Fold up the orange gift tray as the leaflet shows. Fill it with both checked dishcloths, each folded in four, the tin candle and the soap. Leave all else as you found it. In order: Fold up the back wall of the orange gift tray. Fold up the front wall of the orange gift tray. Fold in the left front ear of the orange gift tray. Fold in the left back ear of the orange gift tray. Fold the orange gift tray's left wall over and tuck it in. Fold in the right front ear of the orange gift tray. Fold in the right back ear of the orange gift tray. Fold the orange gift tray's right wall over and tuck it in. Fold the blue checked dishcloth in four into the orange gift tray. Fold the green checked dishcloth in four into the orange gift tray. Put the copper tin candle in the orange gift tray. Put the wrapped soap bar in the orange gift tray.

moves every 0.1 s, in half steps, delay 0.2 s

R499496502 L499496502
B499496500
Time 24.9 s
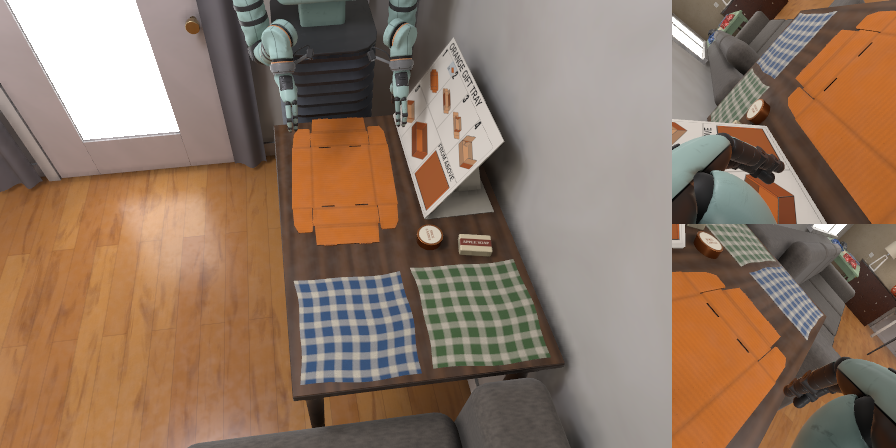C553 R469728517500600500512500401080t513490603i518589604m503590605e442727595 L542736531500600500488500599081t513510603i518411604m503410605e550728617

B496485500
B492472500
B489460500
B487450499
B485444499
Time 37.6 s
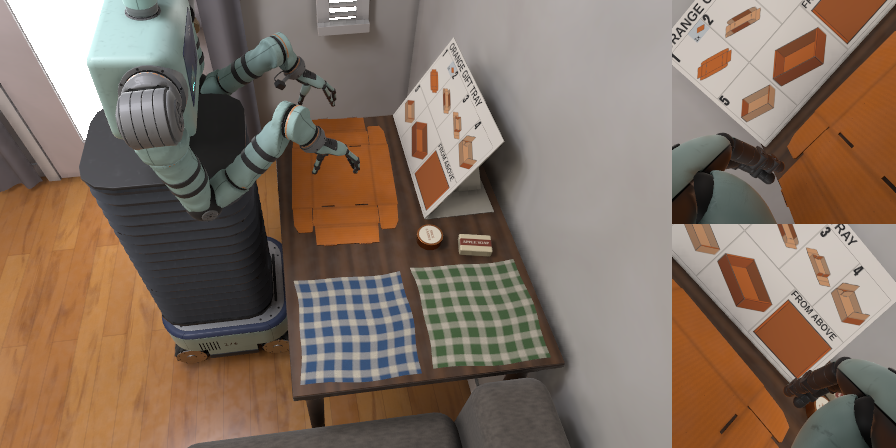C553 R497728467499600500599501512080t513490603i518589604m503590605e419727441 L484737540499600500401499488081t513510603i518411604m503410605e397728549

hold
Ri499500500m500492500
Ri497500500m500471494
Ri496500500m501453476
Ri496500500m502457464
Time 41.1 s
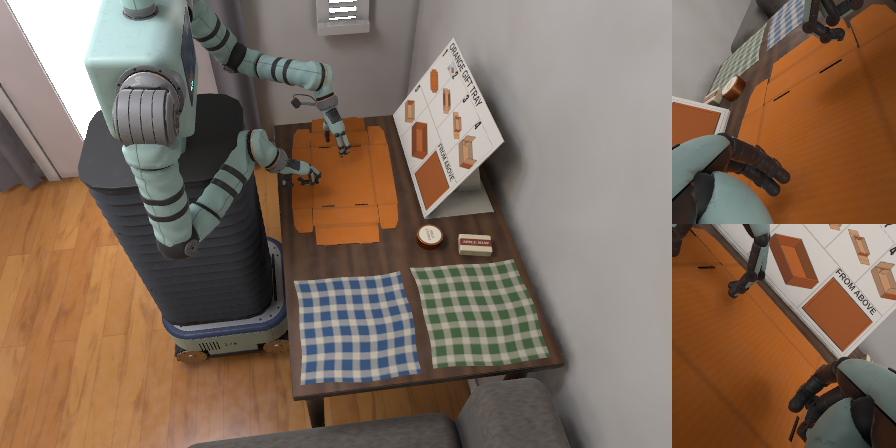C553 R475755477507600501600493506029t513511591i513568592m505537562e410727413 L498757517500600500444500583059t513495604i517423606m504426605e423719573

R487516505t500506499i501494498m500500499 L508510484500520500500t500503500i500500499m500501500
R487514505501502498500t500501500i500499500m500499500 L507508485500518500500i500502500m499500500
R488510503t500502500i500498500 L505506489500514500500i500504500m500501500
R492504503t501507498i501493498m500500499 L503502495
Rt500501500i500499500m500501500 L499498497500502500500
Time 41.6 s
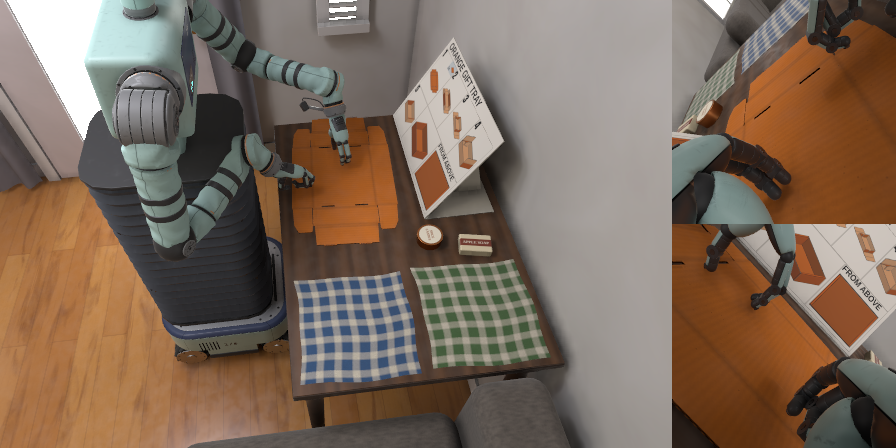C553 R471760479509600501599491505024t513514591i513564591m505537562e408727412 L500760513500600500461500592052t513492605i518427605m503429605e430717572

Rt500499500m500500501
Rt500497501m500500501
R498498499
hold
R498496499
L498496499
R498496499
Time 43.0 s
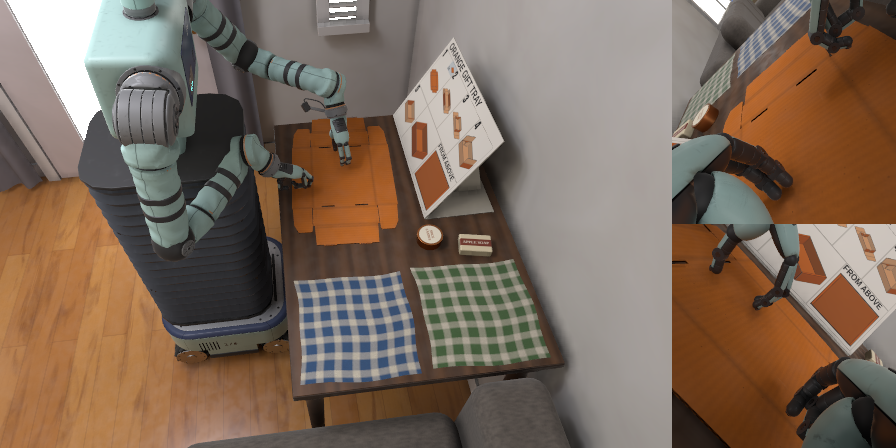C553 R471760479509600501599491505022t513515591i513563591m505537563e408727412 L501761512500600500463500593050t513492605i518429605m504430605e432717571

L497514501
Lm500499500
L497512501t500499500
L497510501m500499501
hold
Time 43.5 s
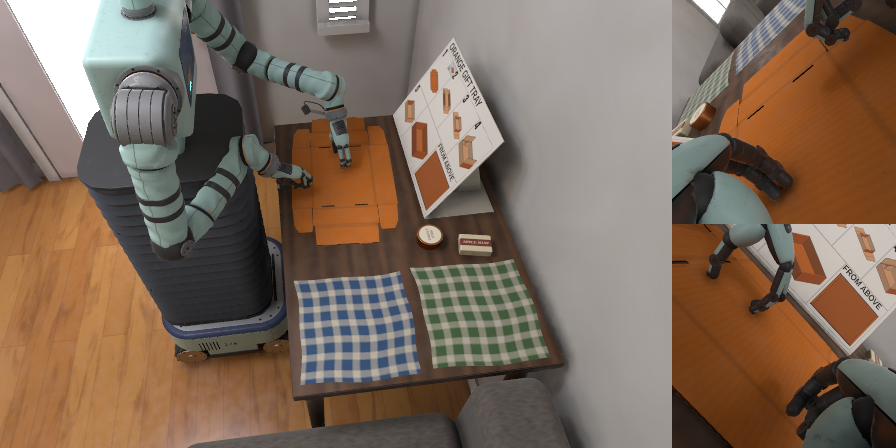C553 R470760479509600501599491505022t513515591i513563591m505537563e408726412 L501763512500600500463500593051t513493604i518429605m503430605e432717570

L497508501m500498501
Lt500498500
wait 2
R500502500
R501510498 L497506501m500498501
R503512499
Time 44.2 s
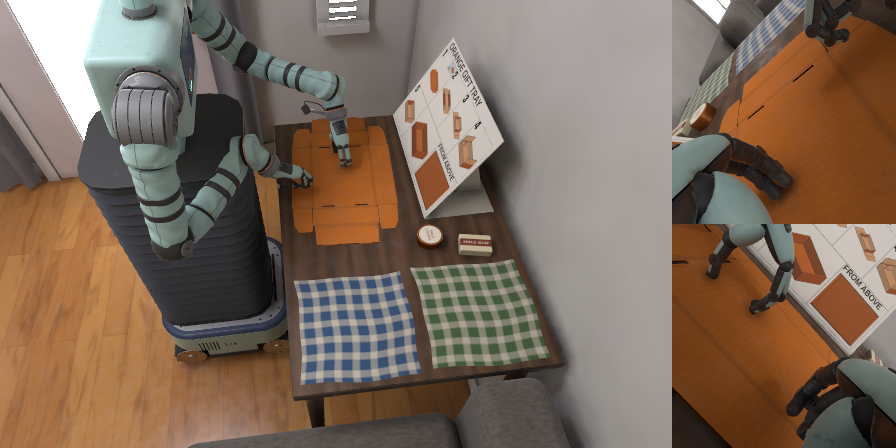C553 R471760479509600501599491505022t513515591i513563591m505537563e408727412 L501763512500600500463500593051t513492604i518429605m503430605e431717570

R502512501 Lm500498501
R500514500
R500514500
R501508498 Li500501500
R500502500
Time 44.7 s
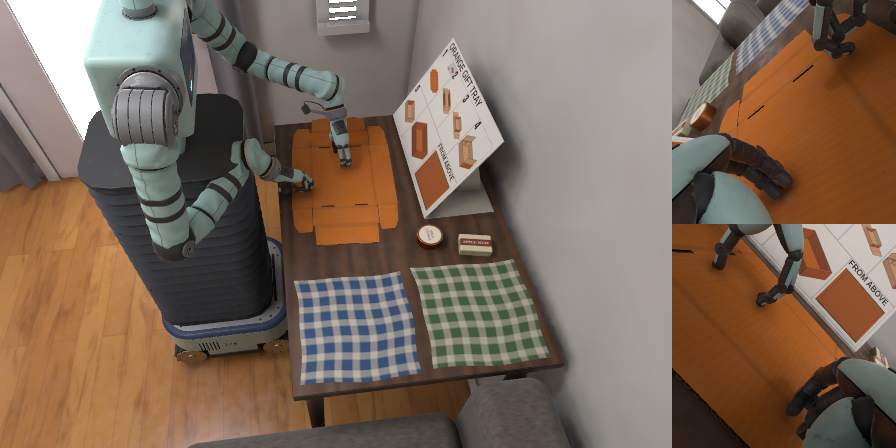C553 R471765479509600501599491505022t513515591i513563591m505537563e408726412 L501763512500600500463501593050t513492604i518429605m504430605e431717570

R500500500 Lt500498501m500497501
R500500500
R500500500
R500502500
hold
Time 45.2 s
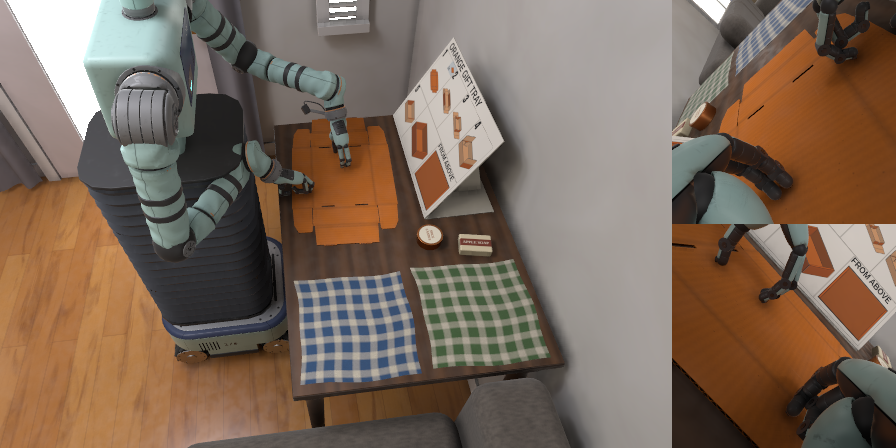C553 R471766479509600501599491505022t513515591i513563591m505537563e409726412 L500763512500600500463500593050t513492605i518430605m504429605e431717570

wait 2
R503500499 Lt500499500
R504500500
R506500501 Lt500499499
R506500501
R504500500
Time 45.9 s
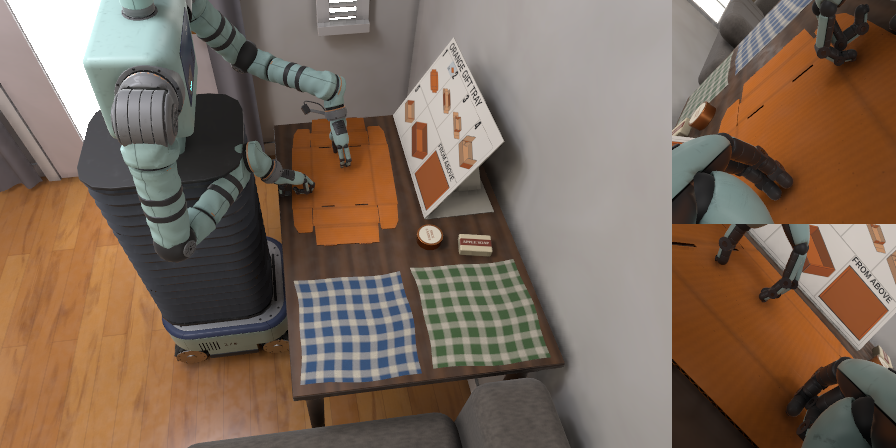C553 R472766479509600501599491505022t513515590i513563591m505537563e409727412 L500763512500600500463500593050t513491605i518430605m503429605e431717570

R505500498 Lt500499500
R507500499i500501500
hold
hold
R504500500t500501500 Li500499500
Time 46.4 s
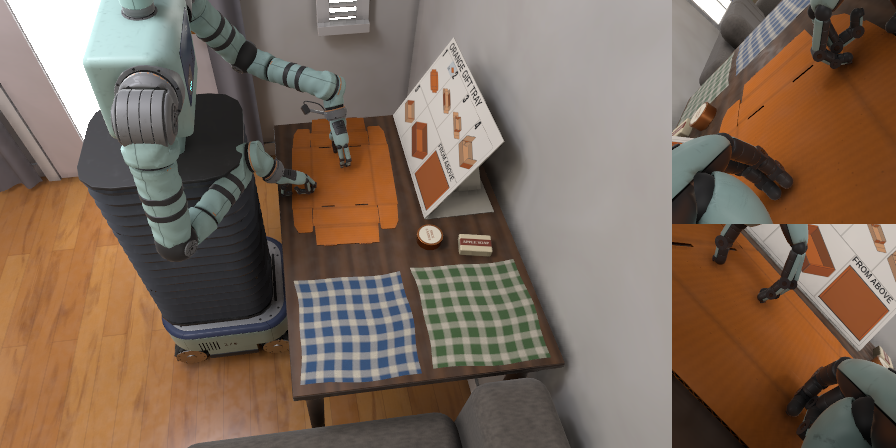C553 R473766479508600501600492505023t514514591i513564591m505537563e410727412 L500763512500600500463501593050t512492604i518430605m503429605e431717570

L500508500
Rt500502499 Lt500500501
hold
Ri500499500
R502498501500500500500t500501500 Lm500498502
R504496500t500503500i500497500m500500499 Lt500500499
R506492501t500504500i501496499m500500498 Li500502500m500500501
R504490500t500501500i500501500m500500499 L497508501t500494500i500505500m500502500
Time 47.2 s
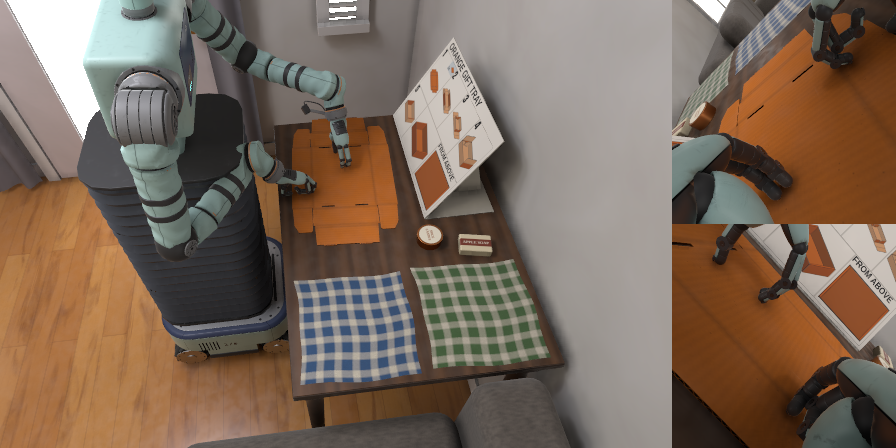C553 R473766479508600501600492505023t514514590i513564591m505537563e410727412 L501763512500600500463500593050t513492605i518429605m503429605e432717570

R504488500m500500501 Lt500490500i500507500m500503500
R504486500t500502499 L497506501t500493500i500504500m500502500
R504486500 Lt500495500i499500500m500501500
R503486499 L498508499t500498500i500498500
R503486499 Lt500499500i500497500
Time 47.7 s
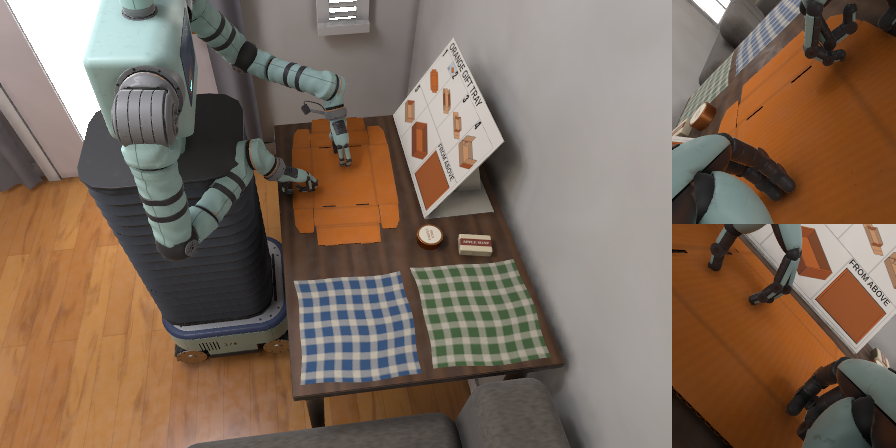C553 R474764480508600501600492505022t513515590i514564591m505537562e410727413 L501763512500600500463500593045t513490605i518435605m503430605e431717570

R503488499498500499500t500499500 Lt500499500m501500500
R504488502 Lt501500500i500497500
R504486502 Li500497500m500499500
R504488500
Lt500501500
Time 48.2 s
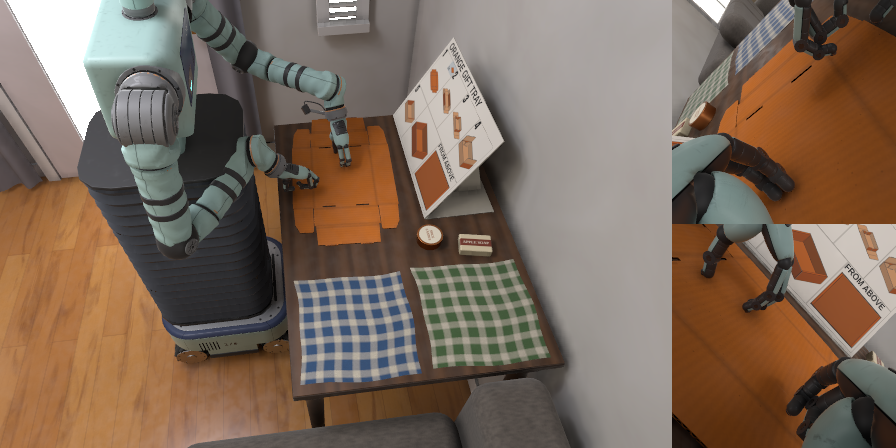C553 R475761480509600500599491505023t513515590i514564591m505537563e410727414 L501763512500600500463500593046t513490605i518433605m504430605e432717570

R500496500 Li500497500
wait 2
R498500504t500499500i500501500
R497502507501500503500t500497500i500503500
R496502509
R495502511499498502500
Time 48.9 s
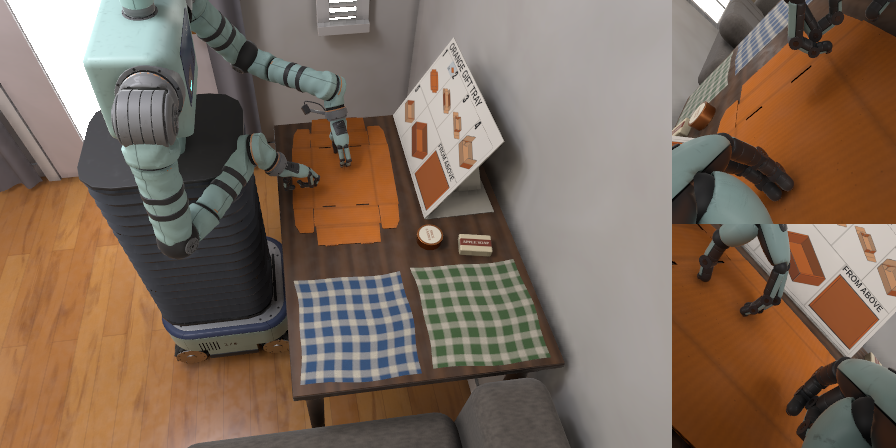C553 R475760480509600500599491505023t513515590i514564591m505537563e410727414 L501763512500600500463500593047t512490604i517433605m503430605e432717570

R494504513499498502500t499497500i499503500
R496504514501500503500t499497501i499503500
R496504514501500503500t501496502i499504502
R495502511t500498501i500502501
R496502509499500502500t501497503i500503503e506500505
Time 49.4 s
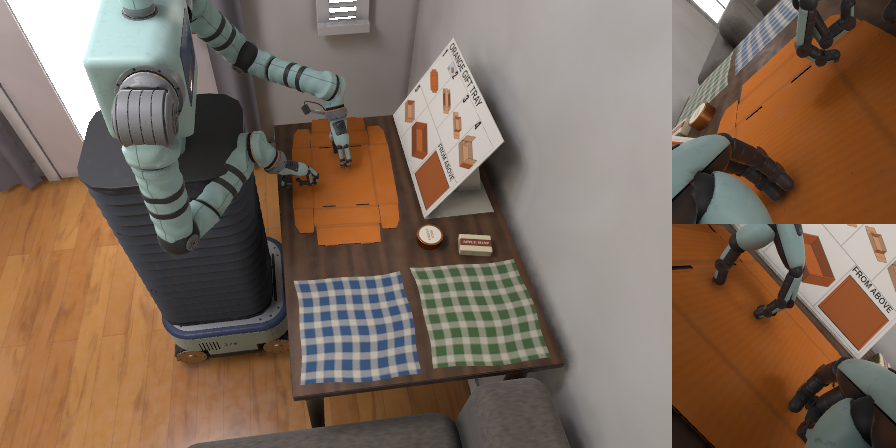C553 R474762483506600501600494506029t513510591i513568591m505537563e410728417 L501763512500600500463500593047t512490604i517432605m503430605e432717570

R497502507500500504500t499498502
hold
R497498501
hold
R500498500
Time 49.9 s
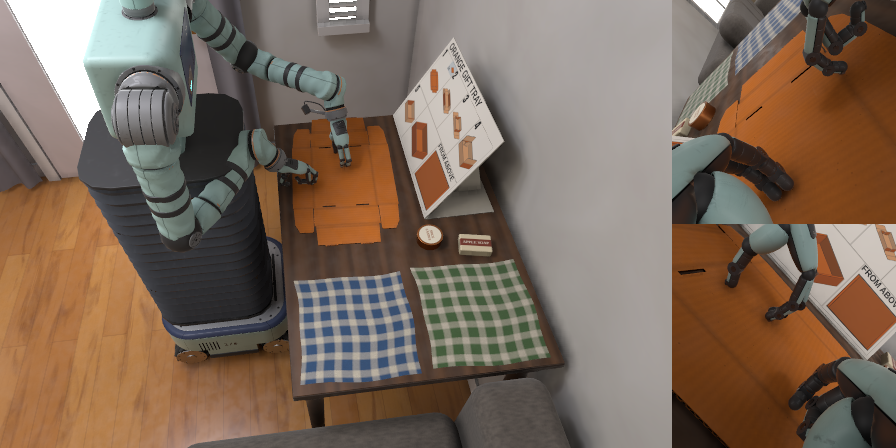C553 R473763485504600501600496506035t513507594i513572594m505537563e411728419 L501763512500600500463500593047t512490604i517432605m503430605e432717570

hold
hold
R500502500
R503508499
R503512499499500497500
R503512499
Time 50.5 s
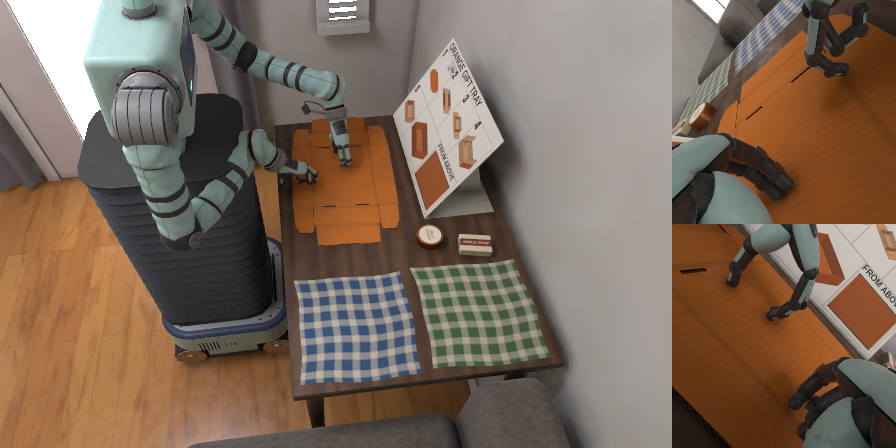C553 R473764486504600501600496506035t512507594i513572595m505537563e410728419 L501763512500600500463500593047t512490604i517432605m503430605e432717570

R502508501
R502504501
hold
R500502500
R500500500t501499501i500501501
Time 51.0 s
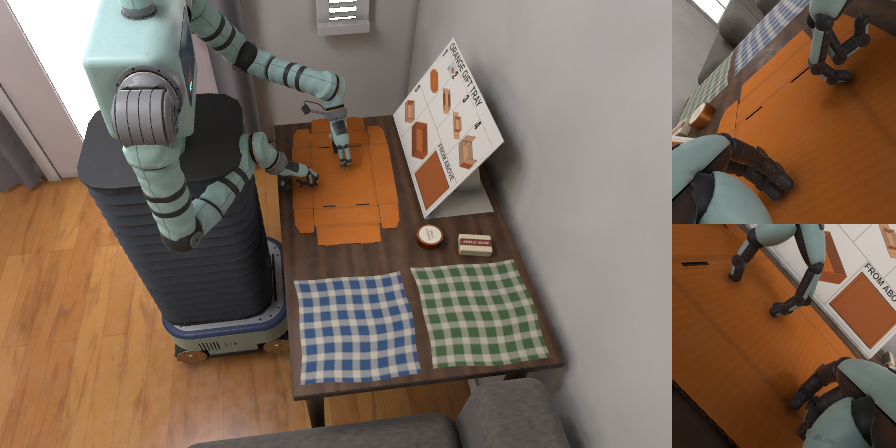C553 R473766486505600500600495506035t512506593i512572594m505537563e411728419 L500763512500600500463500593047t512490604i517432605m503430605e432717570

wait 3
R500500500
R502500501501500498500i501501501
R503498499
R503500499500498496500
R504500500i500500499
R504500500t501500500
R506500501t501501500
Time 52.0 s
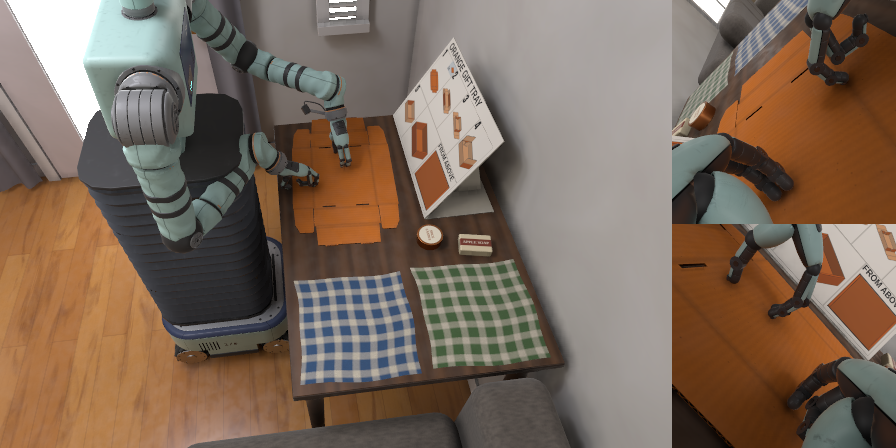C553 R474765485506600501600494506037t513505594i513573596m505537563e411728418 L500763512500600500463500593047t512490604i517432605m503430605e432717570

R509500500
R509500500
R509500500
hold
hold
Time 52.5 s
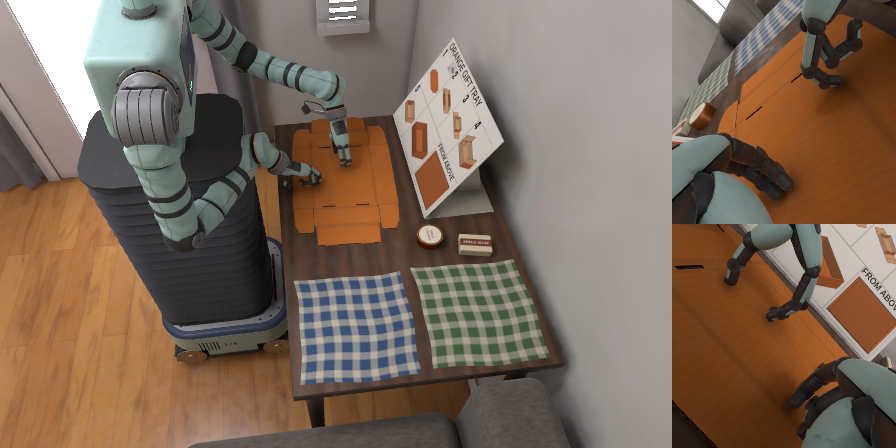C553 R475765486507600501599493507036t513506594i513573595m505537563e413728418 L500763512500600500463500593047t512490604i517432605m503430605e432717570

R504502500t500502500
hold
Rt500503500
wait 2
R503498499t500504499
R503496499
R504494500t500504499
R504492500 L497508501
R503490499t501503499
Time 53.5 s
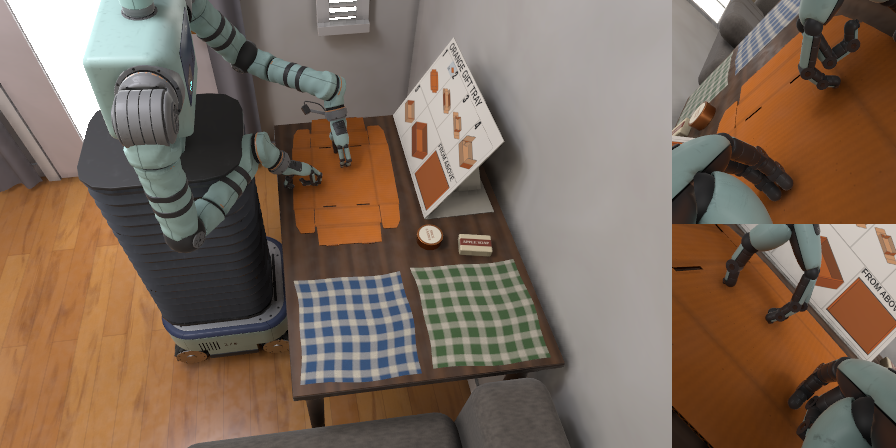C553 R476765486507600501599493507036t513506594i513573595m505537563e413728419 L501763512500600500463500593047t512490604i517431605m503430605e432717570

R503490499 L497508501
R502490501
R504490502t501503499
R502492501t500500501
Rt499498501
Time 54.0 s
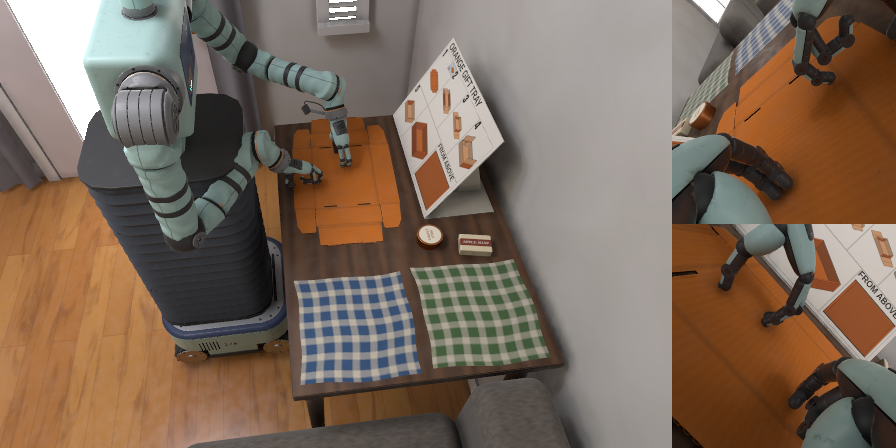C553 R476763486508600500599492507034t514508593i513573595m505537563e413728419 L501763512500600500463500593047t512490604i517431605m503430605e432717570

hold
hold
L496508505
L492506512
L491506520
L488506525
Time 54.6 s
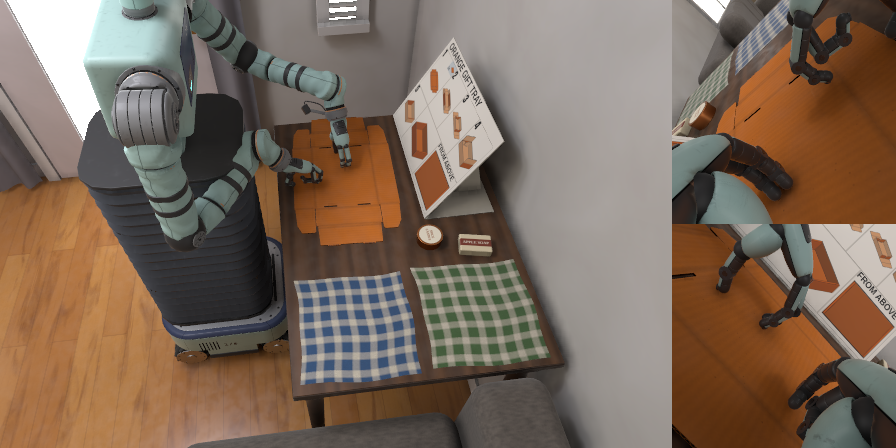C553 R477763486508600501599492507035t513507594i513573595m505537563e413728419 L501763512500600500463500593047t512490604i517430605m503430605e431717570

L487506527
L488506530500498500500
L487506532
L487506532
L487506533
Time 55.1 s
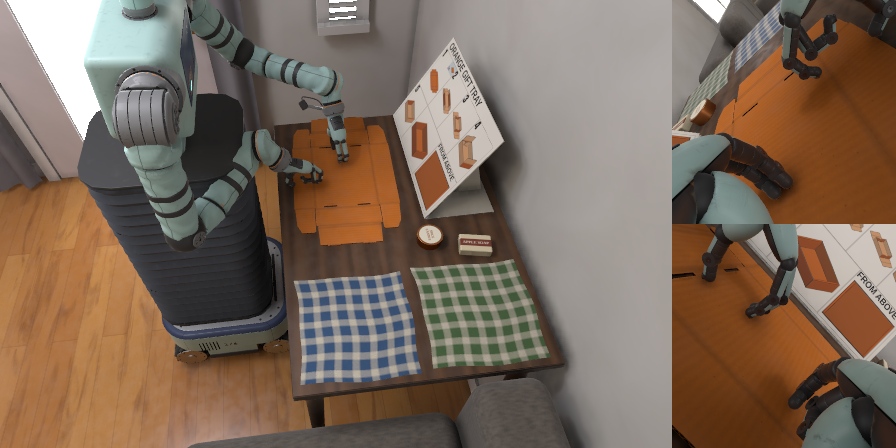C553 R477763486508600501599492507035t513507594i513573595m505537563e413728419 L499763518500600500462500593045t513487604i518430605m503428605e428717575

L486506535
L486506535500498500500
L486506535
L486506535
L486506535
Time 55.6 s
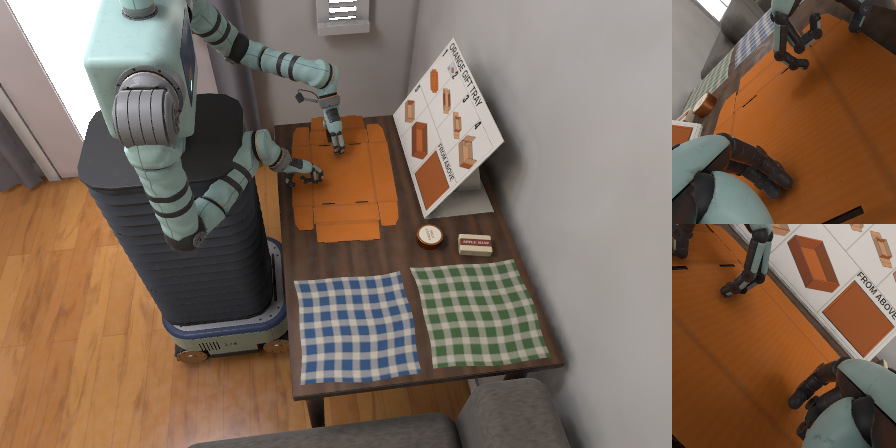C553 R477763486508600501599492507035t513507594i513573595m505537563e413728419 L496763525500600500462500592044t513486604i518430605m503429605e424716580

L486506535500498500500
L486506535
L487506533
L487506533
L487506533
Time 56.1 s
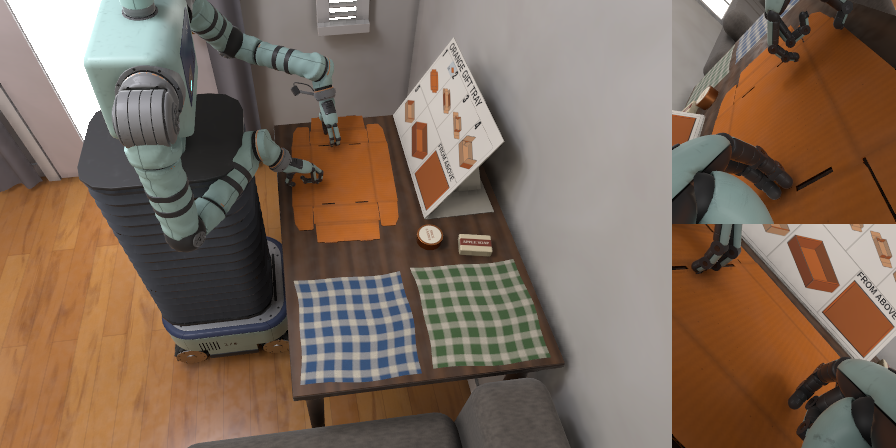C553 R477763486508600501599492507035t513507594i513573595m505537563e413728419 L493763534500600500460500592044t513486604i518430605m503429605e419714586

L486506531500498500500
L487504527
L489504528t500504500i500503500m500503500
L491506524t500505500i500499500m500500501
L490506522
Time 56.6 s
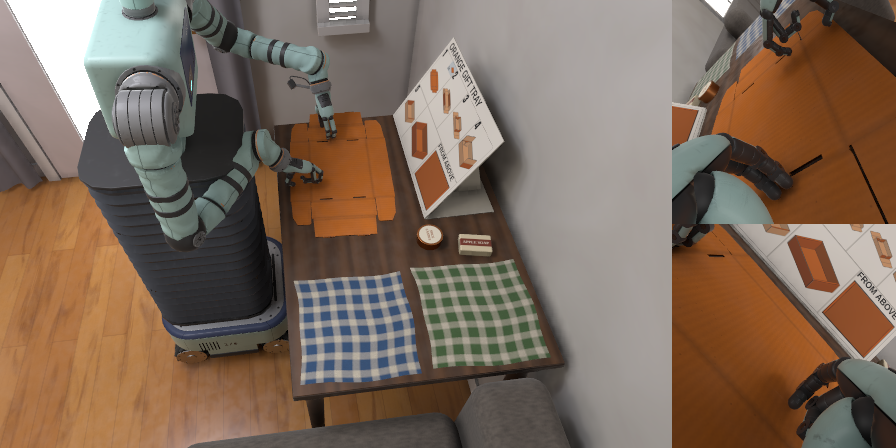C553 R477763486508600501599492507035t513507594i513573595m505537563e413728419 L490763542501600500459501591044t513486604i518430605m503429605e415713590

L492506518t500503500i500502500m500503500
Lt500505500i500499500m500499500
hold
hold
R504490500500494500500 L500492504501492503500
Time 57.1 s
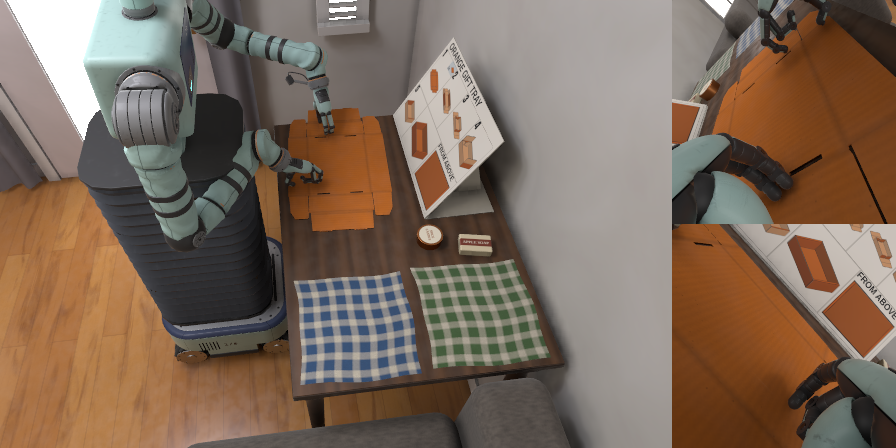C553 R477763486508600501599492507035t513507594i513573595m505537563e413728419 L488763547501600499459501591043t513486604i518431605m503430605e413711592

R509482500500486500500 L502480505501486503500
R510478498500482500500 L506472505500482500500t500504501
R511478496500480500500 L507470503500482500500
R510486498502478501500 L509478504504482502500
R511492496502478501500 L511486505504480506500
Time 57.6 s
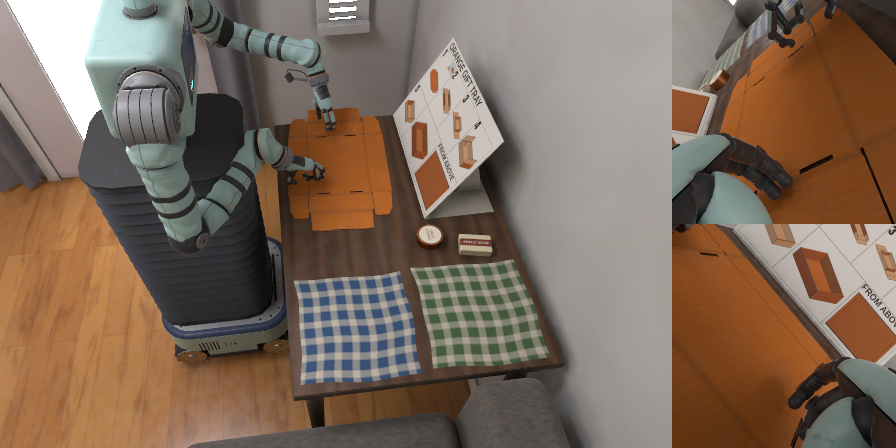C553 R478760486508600501599492515035t513507594i513573595m505537563e416727417 L489760548500600500451500587049t513491604i518430605m503429605e412711594

R512496497499478502500e541488468 L515490507503478508500
R514498498499476502500 L516492508504478506500
R512498497500474500500 L515492507504478506500
R512496497500472500500 L515490507505476509500
R512496497499472502500 L516490508505476509500
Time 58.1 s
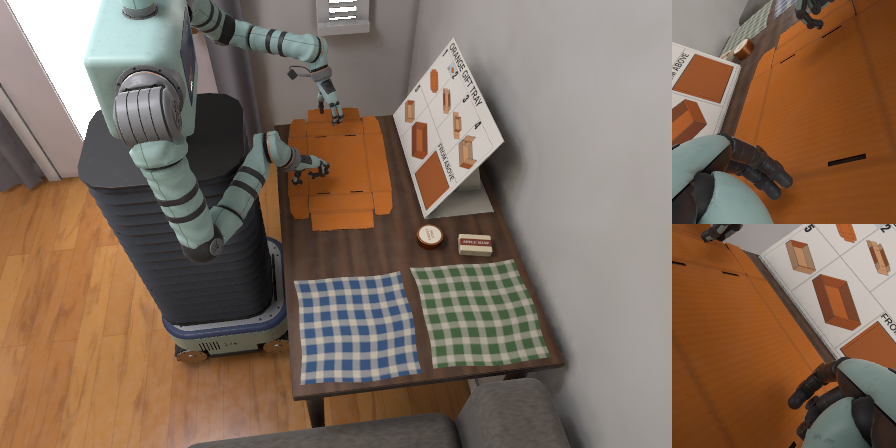C553 R482758486506600502593493536035t513507594i513573595m505537563e425725409 L493756550494600502435495576051t513492605i518430605m503429605e414710594

R514498498499472502500 L518492508505476509500
R514498498499472502500 L520492509505474509500e520504490
R514498498499472502500 L522492510505474509500
R512498497499470502500 L522492510505474509500
R512498497499470502500 L524494511505474509500
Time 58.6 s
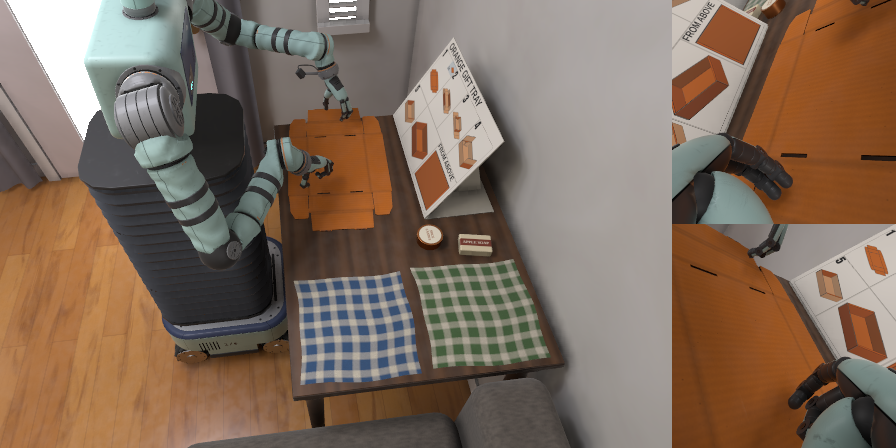C553 R486758485505600502580495560035t513507594i513573595m505537563e437719401 L498755553485599503420486559051t513492605i518430605m503429605e419709593

R514498498499472502500 L524494511505474509500
R514498498499472502500 L524494511505476509500
R512498497499470502500 L524494511505476509500
R512498497499470502500 L525494514507476510500
R512498497499472502500 L525496512506476507500
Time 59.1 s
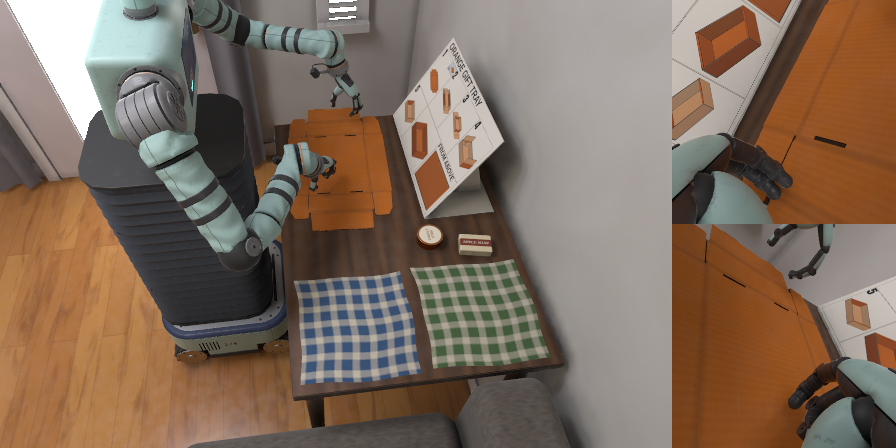C553 R490759485503600502561497579035t513507594i513573595m505537563e449711396 L504754556475597502410476537051t513492605i518430605m503429605e426708590

R510498498499474502500 L525496512506476507500
R508498497499474502500 L525494512506476507500
R510498498499474502500 L524496511504478506500
R510498498499476502500 L524496511503480508500
R508500497499478502500 L524496511506480507500
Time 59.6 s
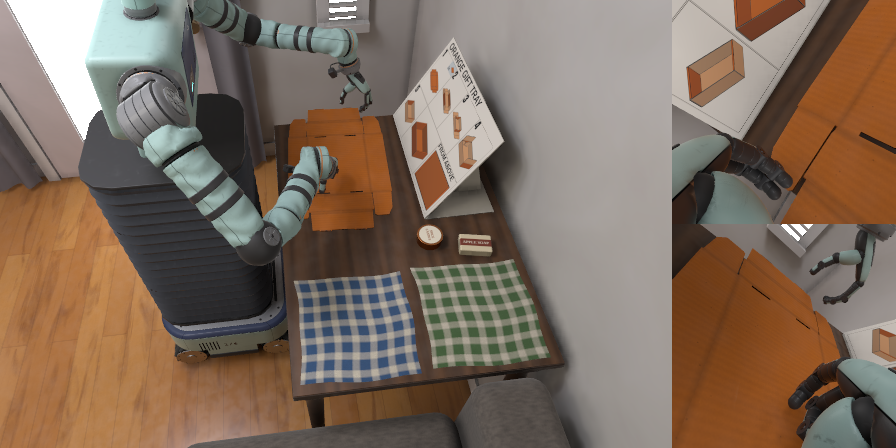C553 R493759484501600501538498593035t513507594i513573595m505537563e460702394 L512753560467594500407467514051t513492605i518430605m503429605e435706587

R505500498499480502500 L524496511504480506500
R505498498499480502500 L522496510504482506500
R505498498500480500500 L520496509505484504500
R504500497500484500500e520482509 L515496509503486504500
L509496504
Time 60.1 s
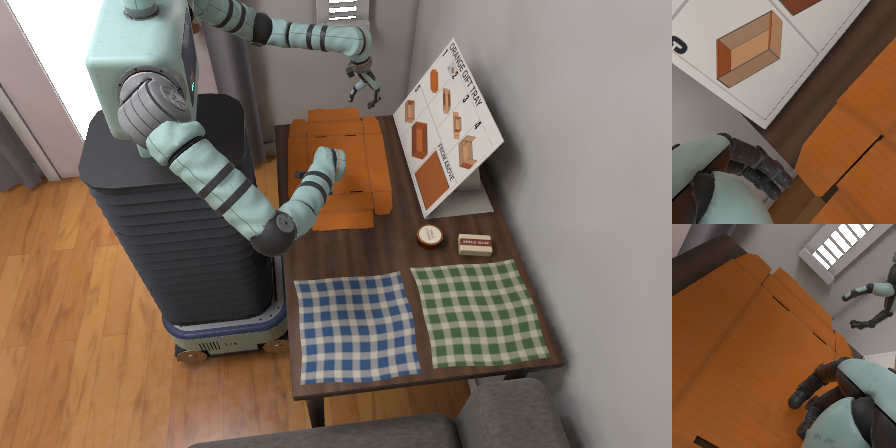C553 R496759484500600500517500599035t513507594i513573595m505537563e467696395 L518753563460592496409460495051t513492605i518430605m503429605e443703583

R500496500500498500500 L502496501
hold
hold
hold
hold
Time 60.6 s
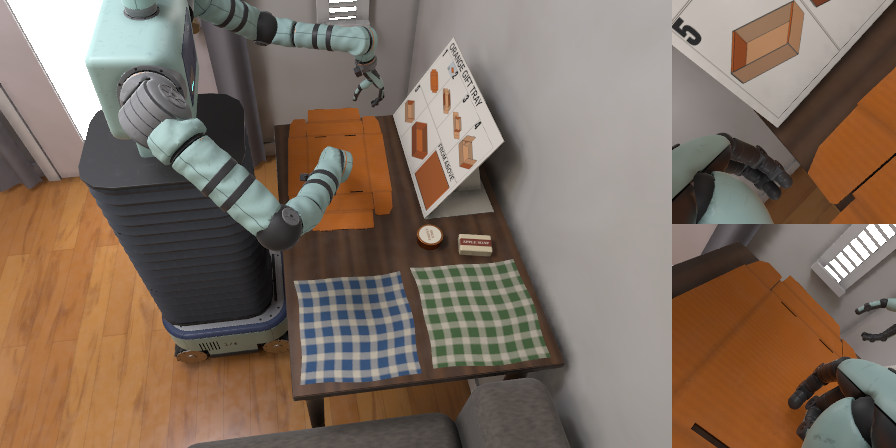C553 R497760484500600500510500600035t513507594i513573595m505537563e470693396 L521753564459591494410458489051t513492605i518430605m503429605e446702582

R498498499t503501501i500502501m500500501
Rt523514503i500513502m500500513
Rt542534496i504532498m498524538
Rt544552483i506537492m498568537
Rt523562470i507529489m499586513
Rt496554468i507518488m501568490
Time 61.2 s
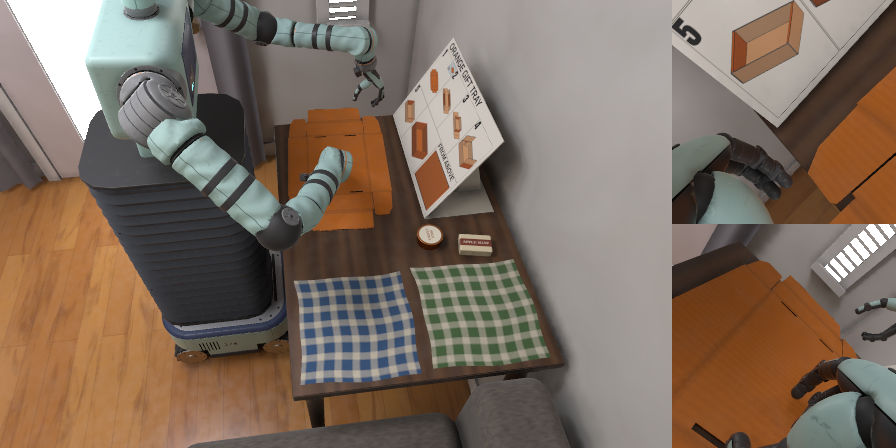C553 R497760484500600500510500600032t543524596i514594596m504544589e470694396 L521753564459591494410459489051t513492605i518430605m503429605e446702582

Rt486533480i504510492
Rt484516491m500510492
Rt493505497i501502498m500506494
Rt495503499i501501499m500505495 Li500499501m500501500
Rt498501500 Lt500504500i499494501m500509498
